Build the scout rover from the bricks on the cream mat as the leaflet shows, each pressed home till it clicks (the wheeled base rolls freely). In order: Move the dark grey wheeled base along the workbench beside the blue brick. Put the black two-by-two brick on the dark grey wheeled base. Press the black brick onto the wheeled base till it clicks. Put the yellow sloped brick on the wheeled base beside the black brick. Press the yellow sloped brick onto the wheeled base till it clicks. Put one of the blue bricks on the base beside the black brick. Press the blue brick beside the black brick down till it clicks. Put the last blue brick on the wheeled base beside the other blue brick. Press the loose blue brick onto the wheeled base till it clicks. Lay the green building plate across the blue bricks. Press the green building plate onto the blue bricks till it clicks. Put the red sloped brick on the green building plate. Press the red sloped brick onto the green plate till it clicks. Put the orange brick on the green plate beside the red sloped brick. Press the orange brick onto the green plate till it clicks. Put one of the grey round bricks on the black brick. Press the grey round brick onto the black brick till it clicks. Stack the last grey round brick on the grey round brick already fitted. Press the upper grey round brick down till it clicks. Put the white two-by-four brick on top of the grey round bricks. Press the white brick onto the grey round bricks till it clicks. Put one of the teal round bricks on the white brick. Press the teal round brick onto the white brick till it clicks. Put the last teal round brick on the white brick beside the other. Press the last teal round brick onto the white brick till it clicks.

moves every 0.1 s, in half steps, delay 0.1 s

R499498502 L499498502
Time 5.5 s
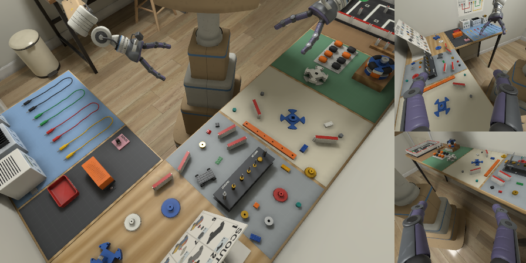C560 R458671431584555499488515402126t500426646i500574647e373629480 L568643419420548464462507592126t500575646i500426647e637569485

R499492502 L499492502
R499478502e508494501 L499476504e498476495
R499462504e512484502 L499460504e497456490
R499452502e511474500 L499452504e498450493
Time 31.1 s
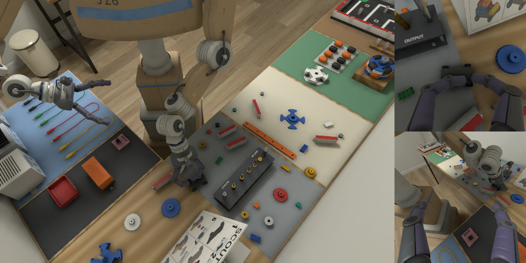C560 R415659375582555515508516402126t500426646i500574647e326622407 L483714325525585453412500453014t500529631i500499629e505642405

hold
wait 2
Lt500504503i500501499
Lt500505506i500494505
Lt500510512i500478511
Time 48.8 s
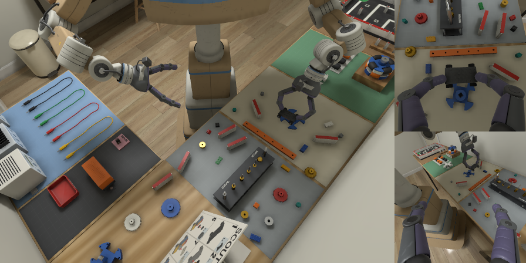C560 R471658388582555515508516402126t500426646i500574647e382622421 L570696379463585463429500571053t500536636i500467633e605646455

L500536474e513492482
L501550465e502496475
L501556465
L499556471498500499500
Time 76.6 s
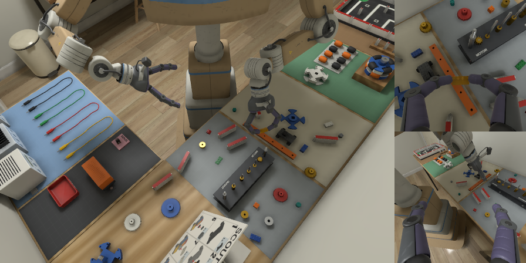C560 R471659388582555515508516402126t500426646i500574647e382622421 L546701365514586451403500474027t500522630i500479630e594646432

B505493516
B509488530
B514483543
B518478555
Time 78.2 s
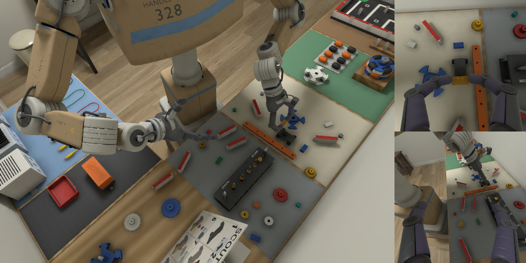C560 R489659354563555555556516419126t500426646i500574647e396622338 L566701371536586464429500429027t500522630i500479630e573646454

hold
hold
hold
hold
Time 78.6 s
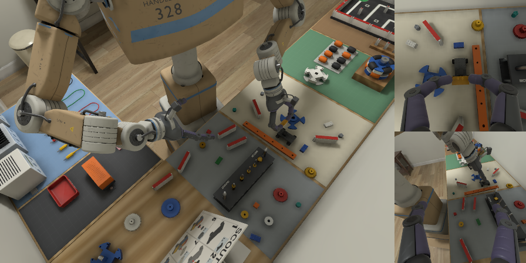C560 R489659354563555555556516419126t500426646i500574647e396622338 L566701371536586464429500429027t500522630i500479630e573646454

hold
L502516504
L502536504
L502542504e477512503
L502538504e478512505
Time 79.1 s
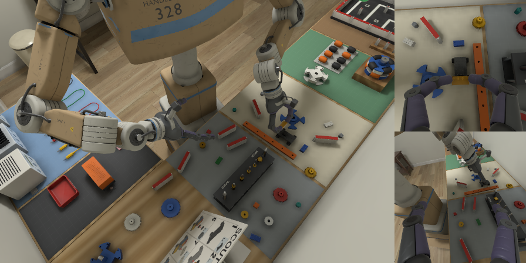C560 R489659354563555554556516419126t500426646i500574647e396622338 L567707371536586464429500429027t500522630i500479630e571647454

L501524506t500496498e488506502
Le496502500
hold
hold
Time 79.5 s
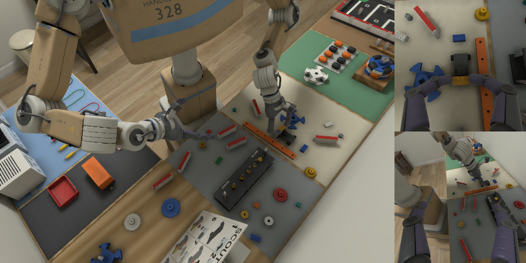C560 R489659354563555554556516419126t500426646i500574647e396622338 L567710372536586464429500429027t500522630i500478631e569648455

hold
hold
L501498502
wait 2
L500502500501498502500
L499508498
L499510498
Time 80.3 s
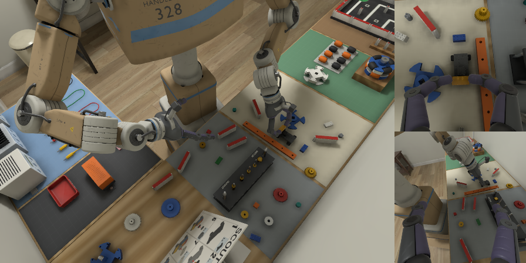C560 R489659354563555554556516419126t500426646i500574647e396622338 L567711371536586465430500429027t500522630i500478631e568649454

L500508500
L499506503
L499500503
hold
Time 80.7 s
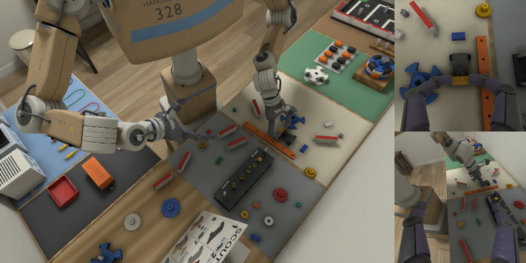C560 R489659354563555554556516419126t500426646i500574647e396622338 L567713371536587465430500429027t500522630i500478631e567649454

hold
L501498502
L503498501
hold
hold
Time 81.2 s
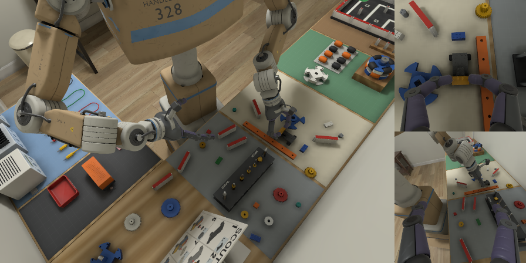C560 R489659354563555554556516419126t500426646i500574647e396622338 L567713371536587465430500429027t500522630i500478631e567649454

L501500502
L501502502
L499502503
L499502503
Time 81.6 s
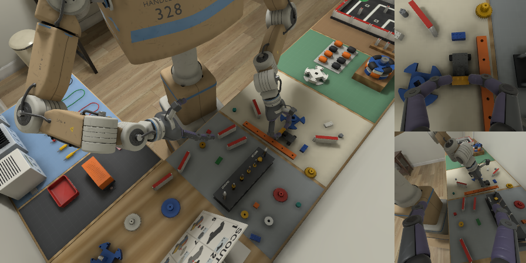C560 R489659354563555554556516419126t500426646i500574647e396622338 L567714371536587465430500429027t500522630i500478630e567649454

hold
L498500501t500496499i500508497
L497500499t500495499i500509497
L497500499t500494498i500510496
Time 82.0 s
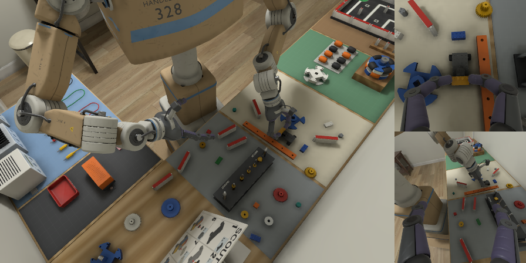C560 R489659354563555554556516419126t500426646i500574647e396622338 L567714371536587465430500429027t500522629i500478630e567649454

L497500499i500512495
Lt500493497i500513494
hold
hold
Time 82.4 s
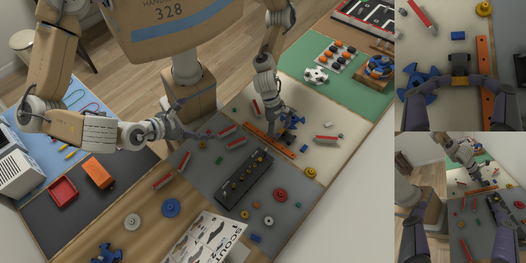C560 R489659354563555554556516419126t500426646i500574647e396622338 L567714371536587465430500429026t500521629i500478630e566649454

hold
hold
L498498501t500495498i500511496
L499496503t500498500i500504499
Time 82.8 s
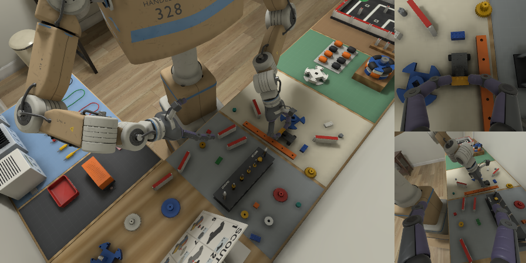C560 R489659354563555554556516419126t500426646i500574647e396622338 L567714371536587465430500429026t500521629i500479630e566649454

Lt500501500i500499500
L499494503t500503500i500497500
L499484503t500503500i500497500
L501472502
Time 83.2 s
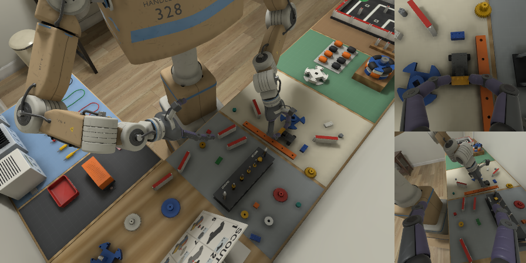C560 R489659354564555554556516419126t500426646i500574647e396622338 L567712371536587465430500429033t500525630i500475630e567649454

L501478502
Lt500501500i500499500
Lt500501500
hold
Lt500494500i500505500
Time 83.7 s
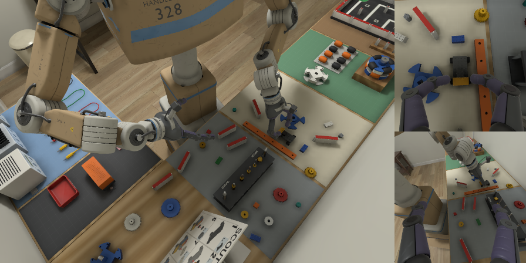C560 R489659354563555554556516419126t500426646i500574647e396622338 L567710371536587465430500429035t500526630i500474631e568649454

L498496501507502510500t500495500
L498496501519500519500t500496500i500505500
L498498505524500524500t500498500i500505500
L499500507525500525500i500505500
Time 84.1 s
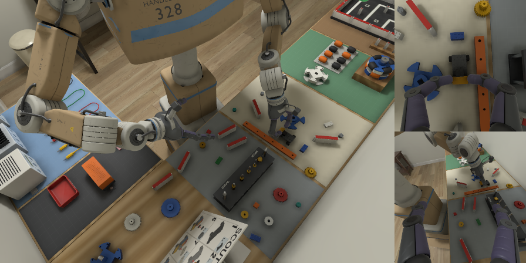C560 R489659354563555554556516419126t500426646i500574647e396622338 L566710371523595477429500429023t500520630i500481631e558652453

L501500506525500525500t500498500i500505500
L500498504526500524500t500497500i500505500
L500498504526498523500t500496500i500505500
L498498505523498522500t500496500i500505500
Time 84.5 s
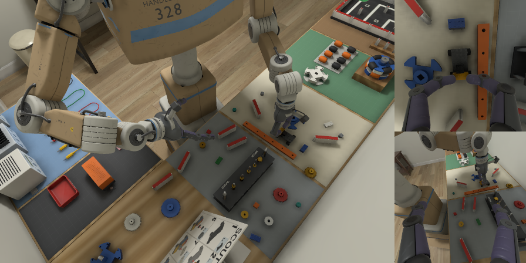C560 R489659354563555554556516419126t500426646i500574647e396622338 L565711372504600496430500429014t500517630i500487631e548651443

L498498505512500514500t500496500i500505500
Lt500497500i500505500
L501500502t500496500i500505500
L501506502t500496500i500505500
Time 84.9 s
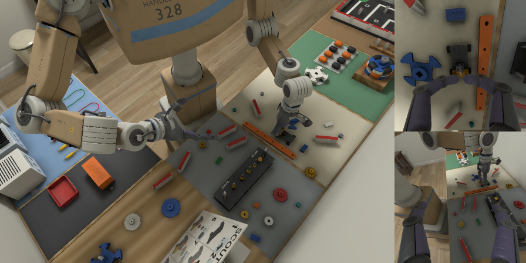C560 R489659354564555554556516419126t500426646i500574647e396622338 L565711373500600499430499429005t500513630i500492631e547650439

L503512501t500496500i500504500
L502514504t500501500i500501500
L501520506t500499499i500503498
L502526508
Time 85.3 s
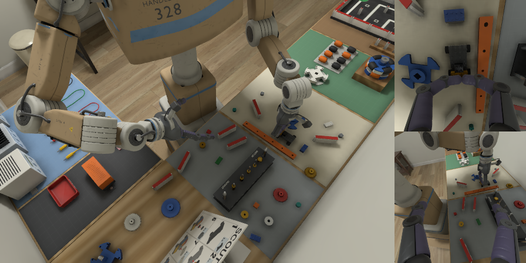C560 R489658354564555554556515419126t500426646i500574647e396622338 L565713372500600498429499429000t500510627i500497626e547649438

L502530508503500501500
L500532509t500499502i500501502
L499532512
L499530512t500499504i500503503
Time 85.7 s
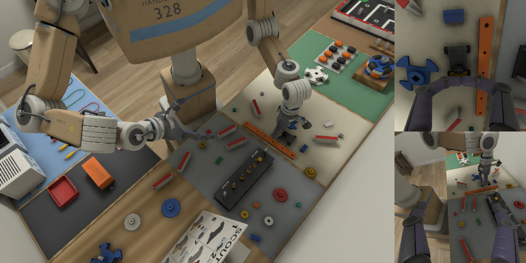C560 R489659354564555554556515419126t500426646i500574647e396622338 L565714371500600498429499429000t500509624i500496624e547649438

L499530512
L499528512t500498503i500505502
L499516512
L499502512
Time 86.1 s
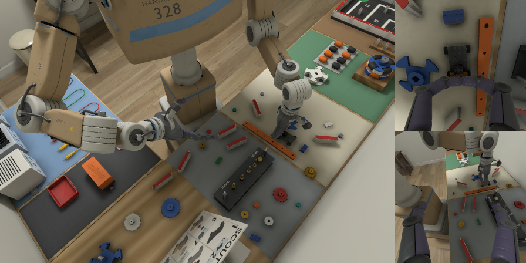C560 R489659354564555555556516419126t500426646i500574647e396622338 L565714371500600498429499429000t500509624i500497625e547649438

L499488512t500497502i500506500
L500478509t500496500i500507498
L500480504t500494498i500509496
Lt500493497i500510495
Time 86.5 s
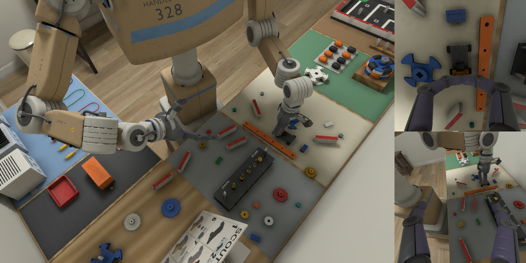C560 R489659354563555554556516419126t500426646i500574647e396622338 L565710372500600500429500429000t500509628i500498628e547650439

Lt500492497i500511494
Lt500491496i500512493
Lt500491495i500513491
L501494502i500513492
L501480502t500498498i500504496
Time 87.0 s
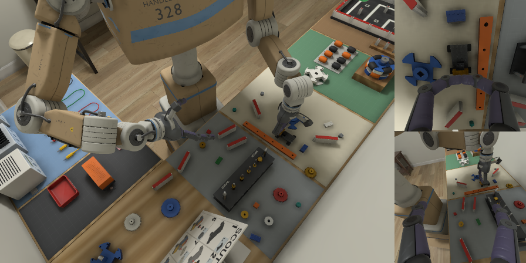C560 R489659354564555554556516419126t500426646i500574647e396622338 L565710372500600500429500429000t500508629i500497629e547650438

L509468495495496496500t500507500i500490500
L526466480485490485500t500513502i500483501
L543470466477484474500i500484502
L556480452471480466500t500506501
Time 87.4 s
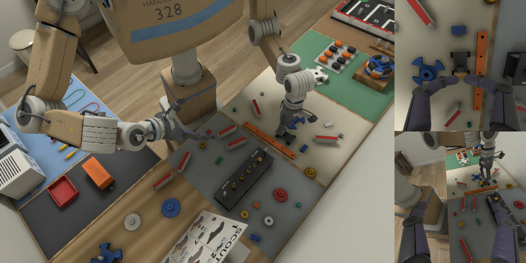C560 R489659354564555554556516419126t500426646i500574647e396622338 L571704368511599491435500424019t500519630i500484630e551650440

L561496445470478464500i500496501
L558512447473478467500
L548520459478482471500
L529524478486488478500t500499500i500501500
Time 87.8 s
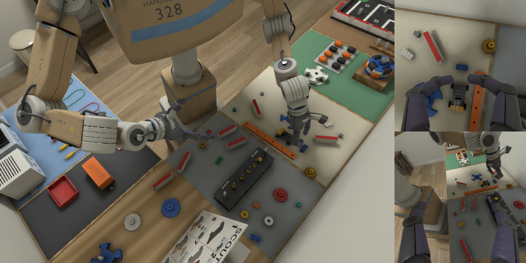C560 R489659354563555554556516419126t500426646i500574647e396622338 L584706355540589476448500414024t500521630i500480631e562646437

L511522494492494489500
L503512501
hold
hold
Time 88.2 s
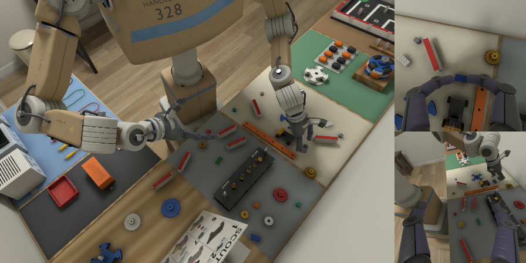C560 R489659354563555554556516419126t500426646i500574647e396622338 L585709355543587475450500414022t500520630i500481631e562645436

hold
Lt500495500i500505500
hold
Li500505500
Lt500497500i500505500
Lt500497500i500505500
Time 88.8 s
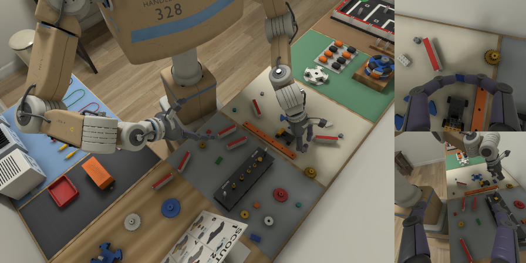C560 R489659354563555554556516419126t500426646i500574647e396622338 L585709355543587475450500414012t500515630i500486631e562645436

Lt500497500i500505500
Lt500496500i500505500
Lt500496500i500505500
Lt500496500i500505500
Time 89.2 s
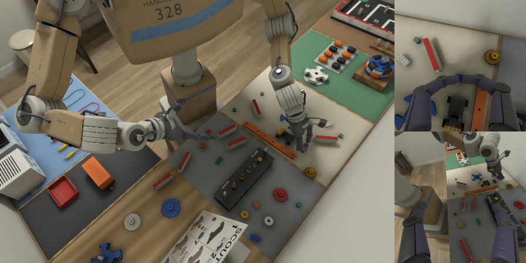C560 R489659354563555554556516419126t500426646i500574647e396622338 L585709355543587475450500414002t500511630i500492631e562645436

Lt500496500
Lt500498500i500501500
Lt500498498i500504497
Lt500498498i500505497
hold
L499500503
L499508503
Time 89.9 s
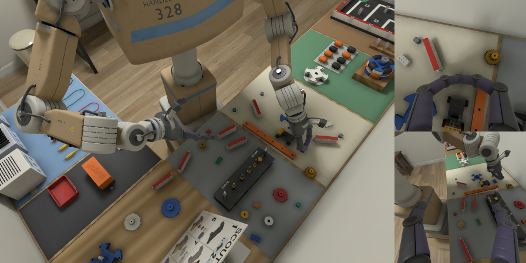C560 R489659354563555554556516419126t500426646i500574647e396622338 L585709355543587475450500414000t500508630i500495631e562645436

L500516500
L500522500499500498500
L500524500t500499499i500503498
L499520503
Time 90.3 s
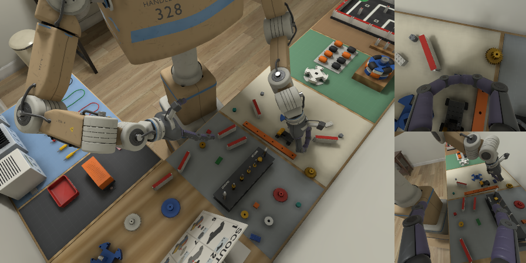C560 R489659354563555554556516419126t500426646i500574647e396622338 L585713354544586475450500414000t500508630i500495631e560645435

L500514504
hold
hold
Lt500496498i500507496
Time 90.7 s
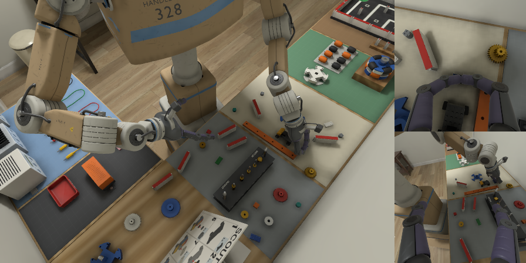C560 R489659354563555554556516419126t500426646i500574647e396622338 L585716354544586474450500414000t500507629i500496630e559645434

Lt500493497i500511494
L501500502
L504500495
L507500487
L509500482
L509500482
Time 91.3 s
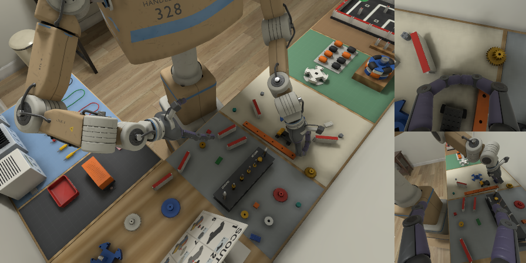C560 R489659354564555554556516419126t500426646i500574647e396622338 L586716352544586475450500414000t500507629i500495630e558644431

L510500481
L511500483
L508500485
L506500490
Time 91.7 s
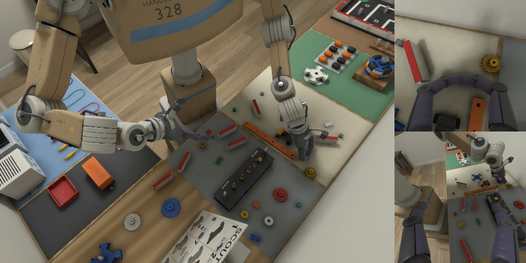C560 R489659354564555554556516419126t500426646i500574647e396622338 L588716347544586475450500414000t500507629i500495630e557641425

L504500495
hold
hold
L502496504
L502490504t500497498i500507496e511496499
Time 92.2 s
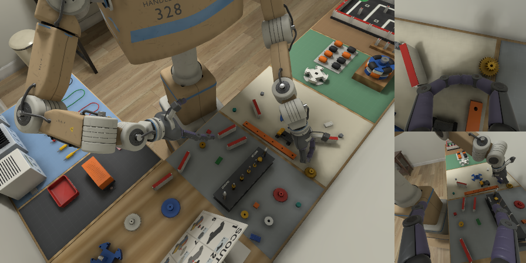C560 R489659354564555554556516419126t500426646i500574647e396622338 L588716346544586475450500414000t500507630i500496630e557640424

L502482504t500504500i500497499e513498502
L502476504t500511500i500488500e509502504
L500478504t500511501i500486501
L499484503
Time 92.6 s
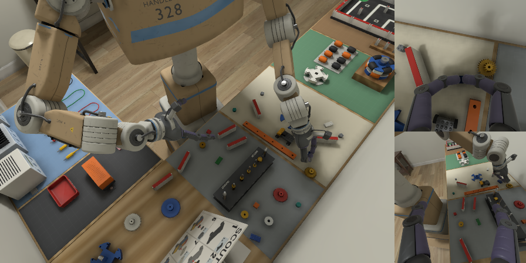C560 R489659354564555554556516419126t500426646i500574647e396622338 L588712346544586474450500414013t500516630i500487630e559641426

L499490503t500503500i500494500
L501494502
hold
hold
L502482504500504500500t500503500i500497500
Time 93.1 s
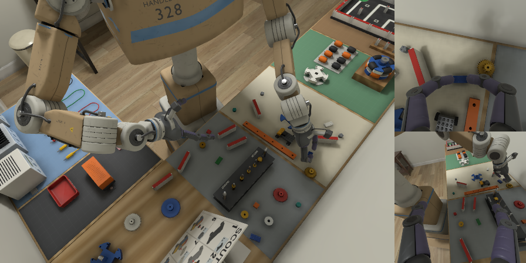C560 R489659354563555554556516419126t500426646i500574647e396622338 L588711346544586475450500414022t500519630i500481630e559641426

L504468507500508500500
L513466516500522500500
L521470523500540500500
L529478530499550498500
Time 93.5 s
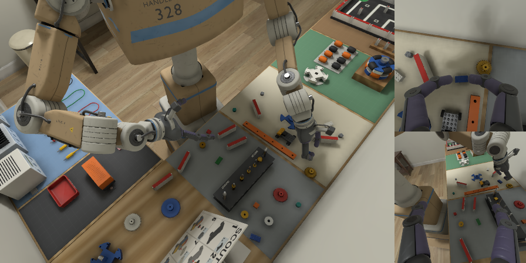C560 R489659354564555555556516419126t500426646i500574647e396622338 L590706348540586469439500421027t500522630i500479630e565644435

L536480533497554499500
L538484534497556499500e523508551
L539488536497556499500e529500537
L538492534498556501500e534490521
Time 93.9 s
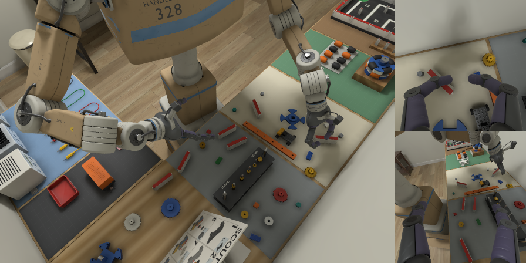C560 R489658354564555554556516419126t500426646i500574647e396622338 L597702354526585455412501452027t500522630i500478630e570646448

L538494534500558500500
L532494531498554501500
L529494530499548503500
L525494525499532503500
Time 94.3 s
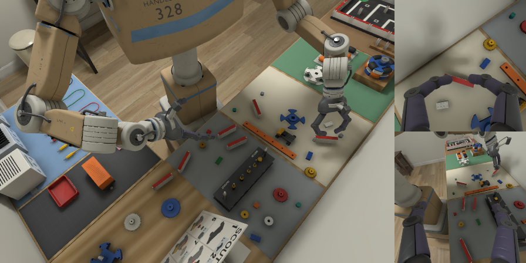C560 R489659354563555554556516419126t500426646i500574647e396622338 L606701362503585447400501495027t500522630i500478630e579642450

L518496518501518502500
L510496511
hold
hold
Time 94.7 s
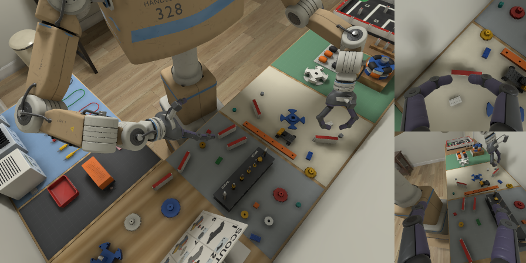C560 R489659354563555554556516419126t500426646i500574647e396622338 L608701364498585447400500504027t500522630i500478630e582639450

L496498502500500500500
B500500499
L499496503 B497504492
B492511480
L500496504 B487519466
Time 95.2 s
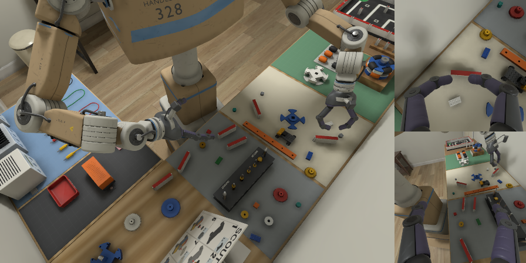C560 R488659356565555553554516417126t500426646i500574647e394622343 L607701362497585447400500506027t500522630i500478630e584639450

B483527452
B480533442
B478537436
B475540430
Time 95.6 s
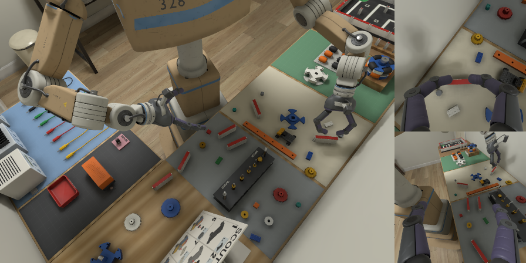C560 R483658370573555541539515409126t500426646i500574647e388622372 L601701356488585449403500523027t500522630i500478630e593639445

B475540428
B475541428
B477539433
B480533443
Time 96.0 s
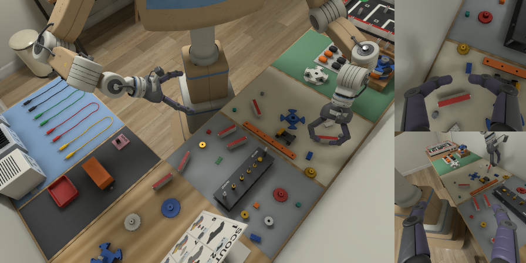C560 R480658388580555524519515403126t500426646i500574647e387622410 L592700349477585452410500543027t500522630i500478630e603639437

B483527451
B487520462
B492512478
hold
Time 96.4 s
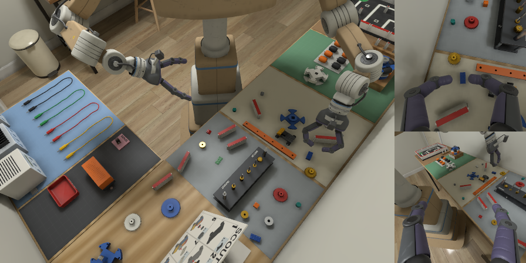C560 R480658397582555515508515402126t500426646i500574647e390622430 L587701345472585455415500553027t500522630i500478630e608639432

hold
L499498502 B500500500
L500506504
L502518508
